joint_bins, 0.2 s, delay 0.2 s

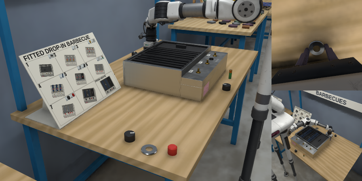R joints -3 86 110 63 85 71 -59, 803 -286 12, 0 0 -100, -1 -100 0, 53. Torso joints 670. Base. Camera 84 1170 543, 45 -79 -42, -87 -49 -2

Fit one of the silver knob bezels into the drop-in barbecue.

124 138 124 137 124 135 125 99 128 128 128 128
